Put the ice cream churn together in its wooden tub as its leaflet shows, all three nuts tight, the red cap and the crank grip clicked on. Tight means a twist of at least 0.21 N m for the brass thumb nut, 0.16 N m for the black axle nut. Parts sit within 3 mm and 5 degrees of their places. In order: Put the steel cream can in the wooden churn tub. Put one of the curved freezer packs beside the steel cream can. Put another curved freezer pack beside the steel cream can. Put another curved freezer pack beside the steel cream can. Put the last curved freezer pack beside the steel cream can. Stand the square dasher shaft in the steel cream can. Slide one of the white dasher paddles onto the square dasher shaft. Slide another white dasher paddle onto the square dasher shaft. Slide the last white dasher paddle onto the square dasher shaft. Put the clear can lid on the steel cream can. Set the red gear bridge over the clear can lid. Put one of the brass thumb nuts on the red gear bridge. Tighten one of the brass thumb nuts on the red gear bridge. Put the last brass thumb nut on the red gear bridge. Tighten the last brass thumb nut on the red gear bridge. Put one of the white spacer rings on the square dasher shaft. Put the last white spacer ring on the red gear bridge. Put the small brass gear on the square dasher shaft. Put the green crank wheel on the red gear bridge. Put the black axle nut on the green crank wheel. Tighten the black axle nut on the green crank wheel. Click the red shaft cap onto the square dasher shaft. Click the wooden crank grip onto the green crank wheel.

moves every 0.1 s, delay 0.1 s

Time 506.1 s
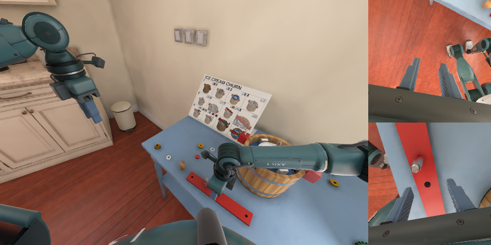C539 R530634308500600500561500579060e599556288 L430561330500600500582500443035e377525280 E509539

R498513498500499500500
R499516499
R500513500
R500508500500500500473
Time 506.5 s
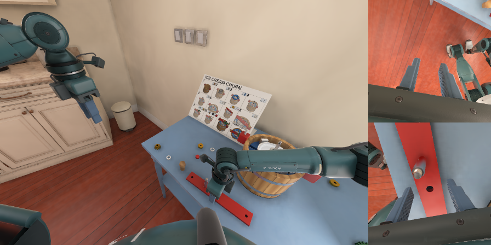C539 R529639307500600500561500580060e598559288 L430561330500600500582500443035e377525280 E509539

hold
hold
hold
hold
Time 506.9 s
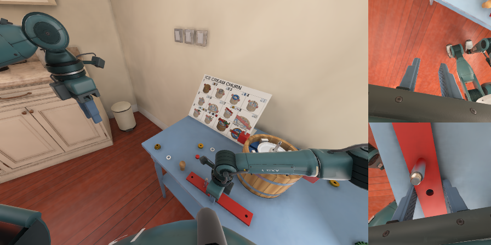C539 R529641307500600500561500580044e598560288 L430561330500600500582500443035e377525280 E509539

hold
R500498500
R501492500501502500500
R502482501501506500500
R504466502500514500500
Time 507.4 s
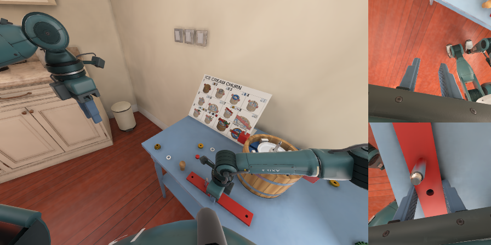C539 R529640307500600500561500579044e598560288 L430561330500600500582500443035e377525280 E509539

R507453503500522500500
R511448504500532500500
R513448505500540500500
R514449506500544500500
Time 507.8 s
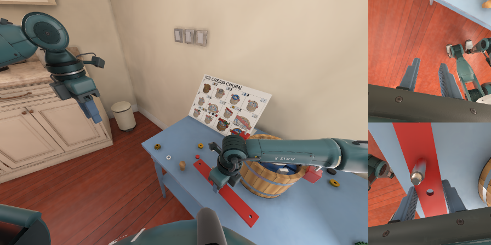C539 R532622308500600500583500555044e603552286 L430561330500600500582500443035e377525280 E509539

R515450506500545500500
R516451505500546500500
R516452506500546500500
R515454506500546500500e509476491
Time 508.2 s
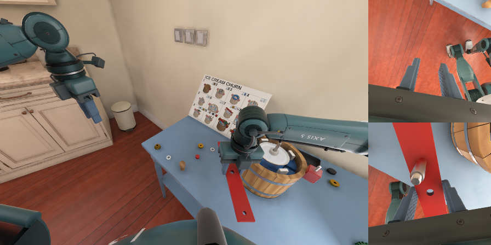C539 R539601311500600500600500492044e609543282 L430561330500600500582500443035e377525280 E509539

R516456506500546500500
R518461507500546500500
R522468509500547500500
R527478511500547500500
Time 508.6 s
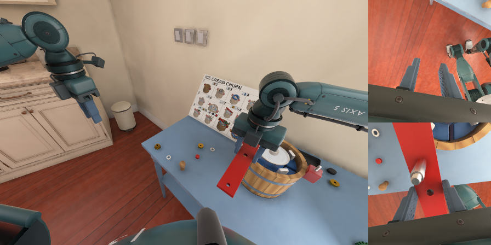C539 R546583314500600500571500430044e613534278 L430561330500600500582500443035e377525280 E509539

R532485512500546500500
R537492514500546500500
R541497516500546500500e513498482
R543501517500546500500e511499484
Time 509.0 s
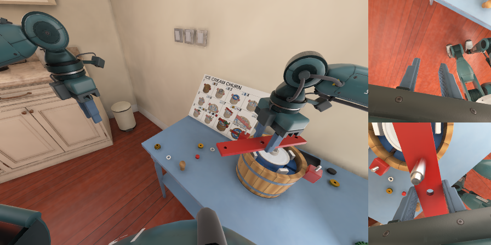C539 R559576319499600500510500400044e618532271 L430561330500600500582500443035e377525280 E509539

R542501517500544499500e510500485
R537501514500539499500e507501489
R530501512500532500500e505501492
R521500508500522500500
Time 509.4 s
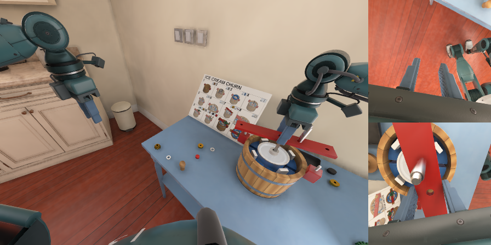C539 R577577326500600500448500415044e622532265 L430561330500600500582500443035e377525280 E509539

R513500505500514500500
R506499502
hold
hold
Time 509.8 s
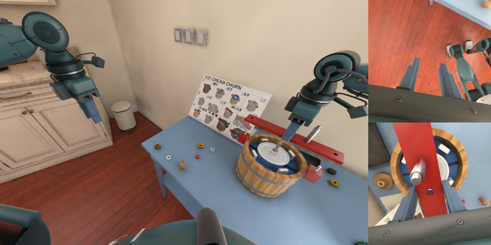C539 R584578328499600500429499430044e623532264 L430561330500600500582500443035e377525280 E509539

hold
hold
hold
R499499500
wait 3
R500505500501500499500
R500512500
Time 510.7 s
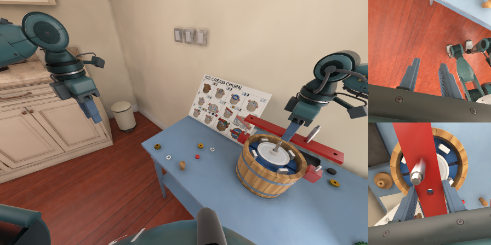C539 R583578328500600500429500429044e623532264 L430561330500600500582500443035e377525280 E509539

R500517500
R500518501
R500515501500500499500
R500512500
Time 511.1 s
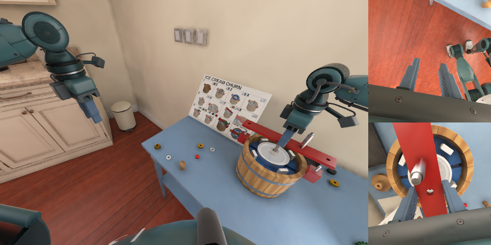C539 R583585329500600501429501429044e623535264 L430561330500600500582500443035e377525280 E509539

R499511500
R500512500
R500515500
R500515500
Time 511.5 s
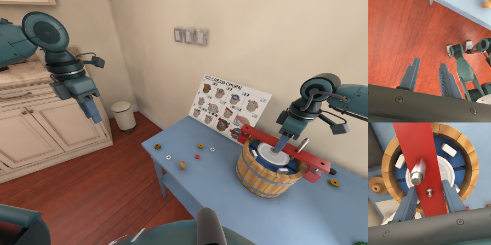C539 R583591329501600501430501429044e623537264 L430561330500600500582500443035e377525280 E509539

R500513500
R500508500
hold
hold
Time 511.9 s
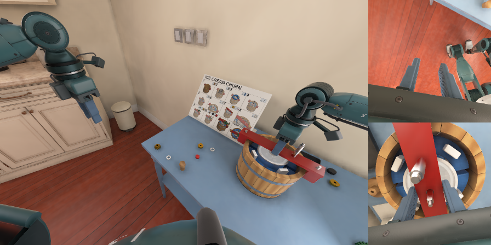C539 R583596329501600501430501429044e623539264 L430561330500600500582500443035e377525280 E509539

hold
E491500
E468500
E436500
E408500
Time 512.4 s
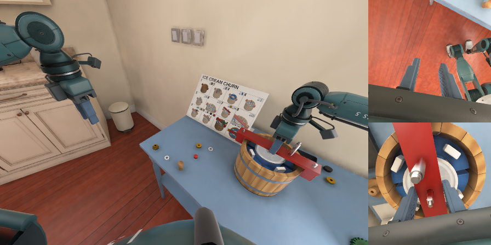C539 R580596332501600501432501426044e622539269 L426561327500600500584500446035e375525275 E506539

E397500
E407500
E436500
R499499500
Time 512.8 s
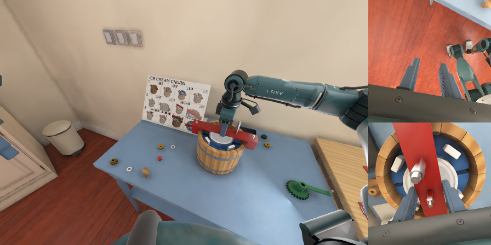C539 R534596355501600501466501406044e597539313 L394561292500600500598500483035e366525224 E484539

hold
hold
hold
hold
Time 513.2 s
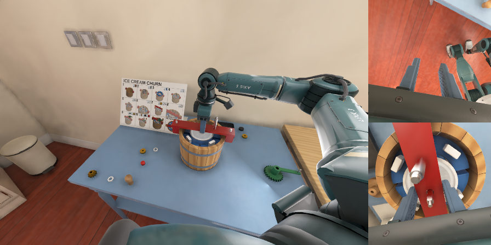C539 R518596358501600501477501403044e586539324 L387561279500600500600500494035e368525208 E477539

hold
R500499500500501501514
R500499501500501501512
R501494501500500500500
R502486501
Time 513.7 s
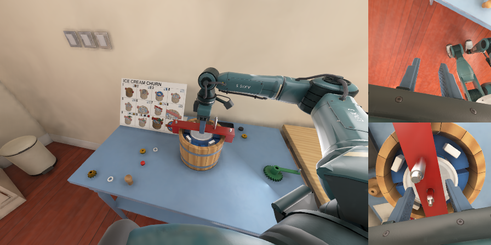C539 R518596359500600501476501403056e586539324 L387561279500600500600500494035e368525209 E477539

R506470502
R512457504500500500487
R522455509e511483492
R532463513
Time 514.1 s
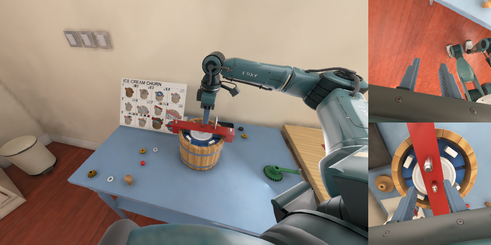C539 R522582360500600502477502403043e587535323 L387561279500600500600500494035e368525209 E477539

R540480517
R543499519499500500500
R544518519
R543532519
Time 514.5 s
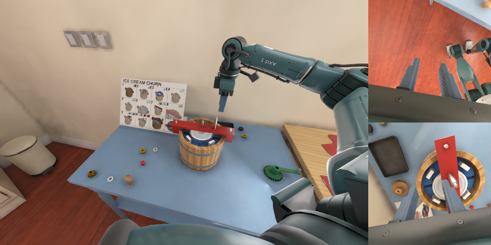C539 R539576368500600501477501403043e594533319 L387561279500600500600500494035e368525208 E477539

R541542518
R539547517
R539549517500501500500
R539549518
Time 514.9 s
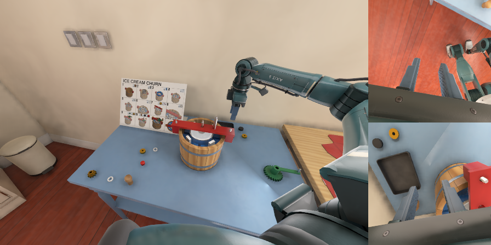C539 R556594375500600500477500403043e600539314 L387561279500600500600500494035e368525208 E477539

R539549518e502509498
R539548517
R538547517
R536546516
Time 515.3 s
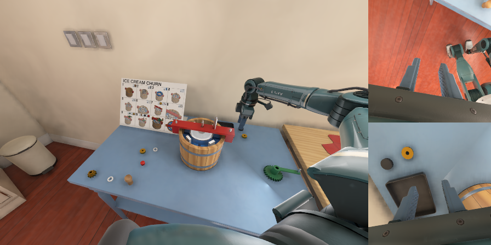C539 R573615382500600499476500403043e601543314 L387561279500600500600500494035e368525208 E477539

R530539514
R524531512
R515520508
R509512505
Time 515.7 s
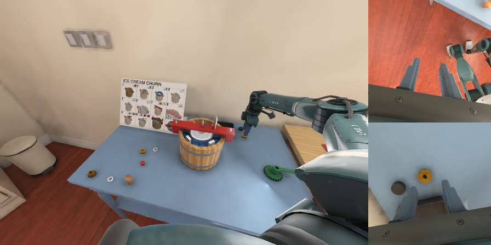C539 R586630388500600499476499403043e596550317 L387561279500600500600500494035e368525208 E477539

hold
R501501501
hold
R500500500
R500501500
R500505500
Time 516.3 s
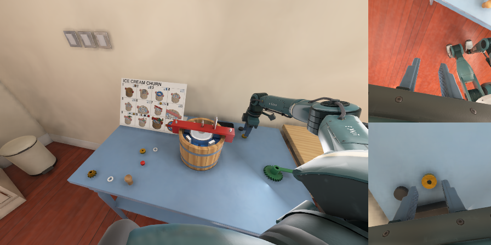C539 R587632389500600500476500403043e594552318 L387561279500600500600500494035e368525208 E477539

R500510500
R500516500
R500519501501500500500
R500514501
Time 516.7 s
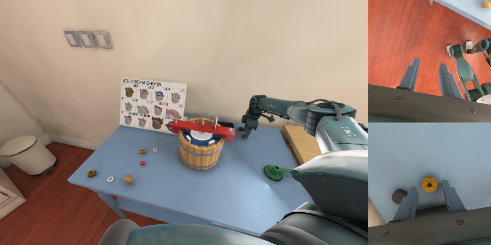C539 R587636389500600500476500403043e593554319 L387561279500600500600500494035e368525209 E477539

R500507500500500500475
R500502500
R500501500
hold
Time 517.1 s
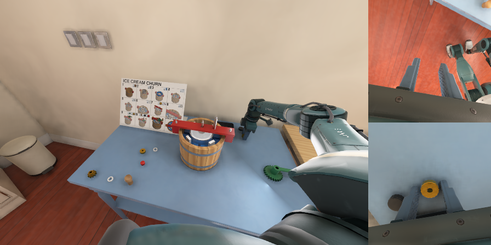C539 R587640389500600500476500403034e591556319 L387561279500600500600500494035e368525209 E477539

hold
hold
R500499500
R499493499500499500500
R496484499500497500500
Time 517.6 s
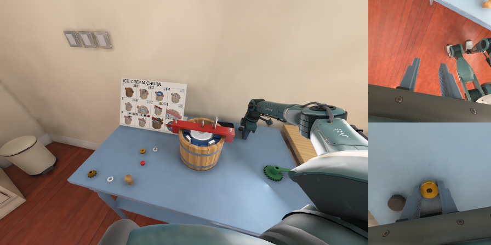C539 R587640389500600500477500403029e591556319 L387561279500600500600500494035e368525208 E477539

R489469497500491500500
R480458494500484500500
R469453492500475500500
R460455490500468500500
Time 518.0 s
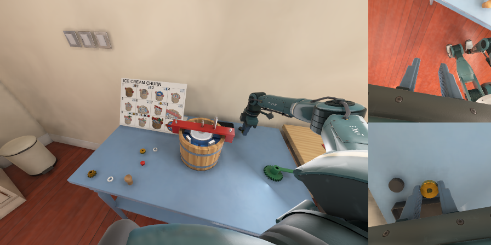C539 R583629388500600501489501401029e596550317 L387561279500600500600500494035e368525208 E477539

R454457489499463500500
R452458488499461500500e496484505
R450458488500460500500
R449459488500460500500
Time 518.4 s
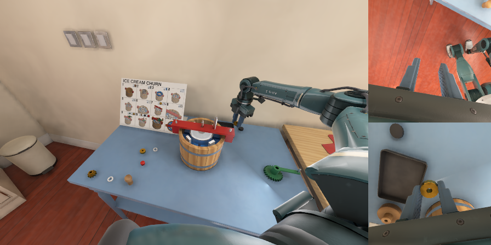C539 R564610383500600500540500408029e598543316 L387561279500600500600500494035e368525208 E477539

R448463488499461500500
R446467488499461500500
R444473487500462500500
R441477486500462501500
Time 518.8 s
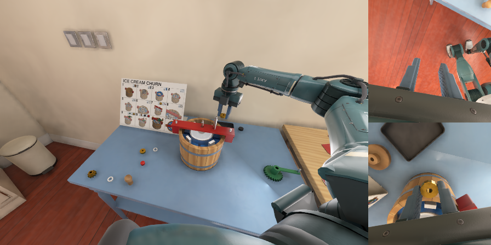C539 R542594378500600500584500446029e592538321 L387561279500600500600500494035e368525208 E477539

R439482486500463500500
R438485486500463500500e463491516
R438488486500463500500e459491515
R440489486500465500500e457493513
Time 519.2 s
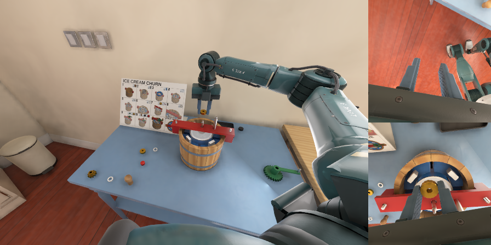C539 R516586372500600500600500499029e578535328 L387561279500600500600500494035e368525208 E477539

R447491488500469501500e462495509
R457493490500475501500e467495506
R471495493500483500500 L500500500
R482497496500489500500
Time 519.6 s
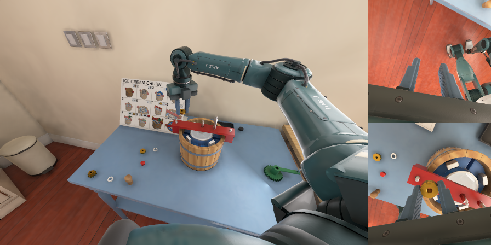C539 R494582367500600500590500544029e561532332 L387561279500600500600500494035e368525208 E477539

R492499498
R498500500
hold
hold
hold
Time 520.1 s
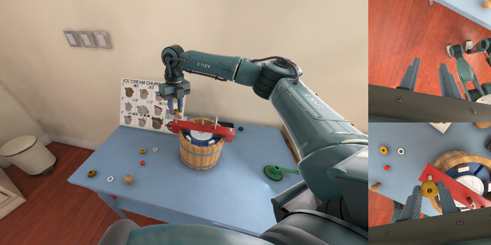C539 R489581365500600500585500552029e557532333 L387561279500600500600500494035e368525208 E477539

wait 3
R501500501
hold
R500500500
hold
R500503499
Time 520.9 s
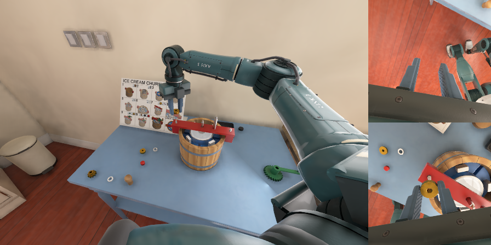C539 R489581366500600500585500552029e557532333 L387561279500600500600500494035e368525208 E477539

R500508499
R500515500
R500521500
R500521499
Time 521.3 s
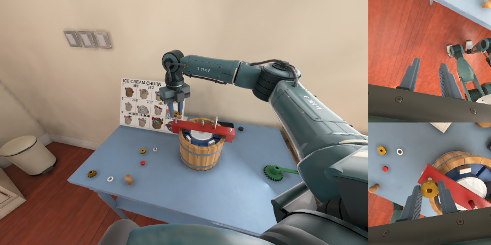C539 R489585365500600500585500552029e557533333 L387561279500600500600500494035e368525209 E477539

R500517499
R500510500
R500507500
hold
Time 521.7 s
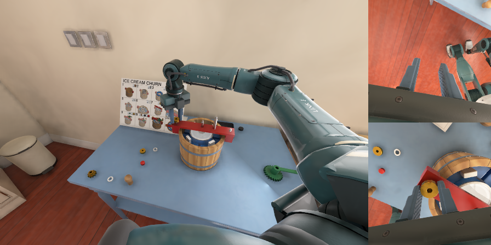C539 R489592365500600500585500552029e557537333 L387561279500600500600500494035e368525209 E477539

R500502501
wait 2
R500502501500514500500
R500502501500530500500
R500502501500545499500
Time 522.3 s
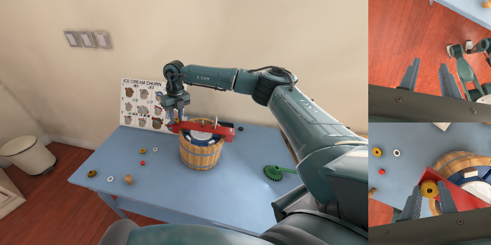C539 R489592365500600500589500546029e557537333 L387561279500600500600500494035e368525209 E477539

R500502501500555499500
R500502501500560499500
R500501501500560499500
R500501501500560499500
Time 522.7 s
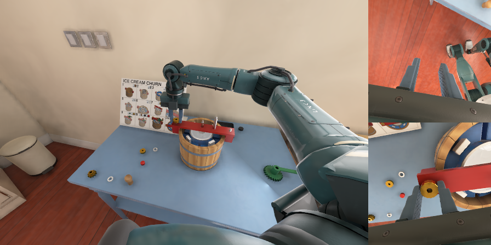C539 R489592365500600500596500473029e557537333 L387561279500600500600500494035e368525209 E477539

R500501501500561499500e501496499
R500501501500561500500
R500501500500560500500
R500501500500559499500
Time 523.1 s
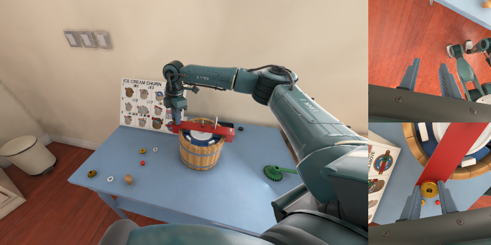C539 R489592365500600500540500409029e557536333 L387561279500600500600500494035e368525209 E477539

R500501500499559500500
R500501500499560500500
R500501500499560500500
R500501500499560500500
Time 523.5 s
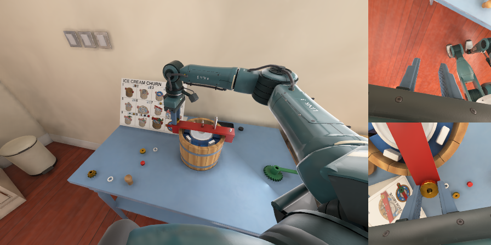C539 R489592365500600500456500410029e557536333 L387561279500600500600500494035e368525209 E477539

R500501500499560500500e499496500
R500501500499560500500
R500501500500559500500
R500501500500559500500
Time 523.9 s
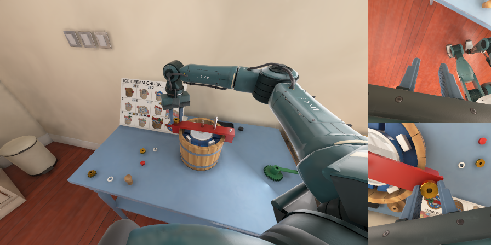C539 R489592366500600500403500477029e557535333 L387561279500600500600500494035e368525209 E477539

R500501500500560500500
R500501500500560500500
R500501500499560500500
R499501500499560500500
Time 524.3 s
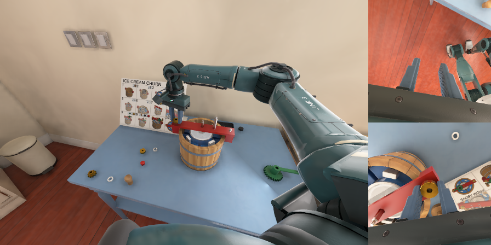C539 R489592365500600501420500560029e557535333 L387561279500600500600500494035e368525209 E477539

R499501500500558500500
R499501500500550500500
R499501500499538500500
R499500500500522500500
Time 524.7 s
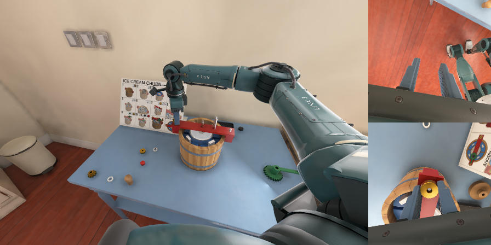C539 R489592365500600501490499599029e557534333 L387561279500600500600500494035e368525209 E477539

R499500500500508500500
hold
hold
R499501501500500500515
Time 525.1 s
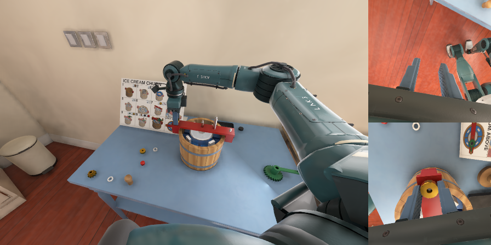C539 R489592365500600500509500600029e557534333 L387561279500600500600500494035e368525209 E477539

R499501501500500500508
hold
hold
R500499499500492500500e499496500
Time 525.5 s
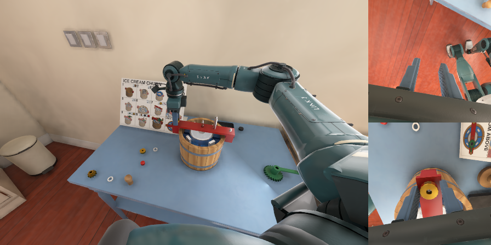C539 R489593365500600500510500600037e557534333 L387561279500600500600500494035e368525208 E477539

R500499500500478500500
R500499500500463500500
R500500500500451500500
R500500500500444500500
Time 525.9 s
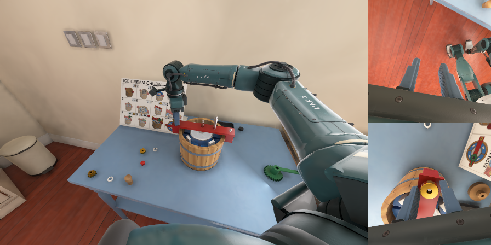C539 R489592365500600500471500596037e557534333 L387561279500600500600500494035e368525209 E477539

R500500500500441500500
R500500500500441501500
R500501500500441501500
R500501500500441500500
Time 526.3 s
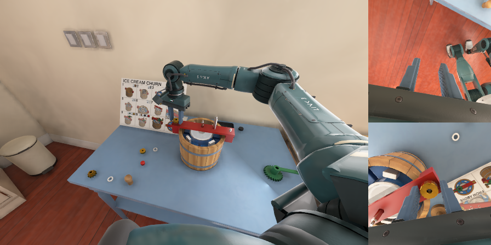C539 R489593365500600500409500540037e557535333 L387561279500600500600500494035e368525209 E477539

R500500500500441500500e499499500
R499499500500441500500
R500499500501441501500
R500500500500441501500
